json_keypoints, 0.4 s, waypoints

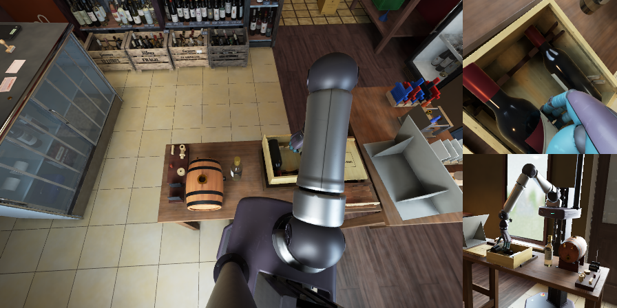R 523 -71 99, 30 -49 -82, -36 74 -57, 48, tips 15 16 124, 21 79 125, 4 79 125, -13 80 121, -27 74 109. Base. Camera 4 170 941, 42 11 -90, 25 -97 0
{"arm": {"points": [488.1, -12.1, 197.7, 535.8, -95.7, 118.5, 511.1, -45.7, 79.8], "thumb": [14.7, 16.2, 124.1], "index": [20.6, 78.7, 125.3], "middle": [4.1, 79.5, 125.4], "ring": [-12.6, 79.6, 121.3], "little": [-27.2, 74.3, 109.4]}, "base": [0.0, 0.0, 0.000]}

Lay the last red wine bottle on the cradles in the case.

{"arm": {"points": [479.1, -15.4, 153.4, 530.3, -91.3, 71.5, 513.3, -51.4, 41.0], "thumb": [15.4, 54.3, 111.3], "index": [20.2, 55.9, 120.3], "middle": [4.6, 65.4, 121.6], "ring": [-12.0, 73.3, 120.4], "little": [-27.3, 74.6, 109.4]}, "base": [0.0, -0.1, 0.000]}
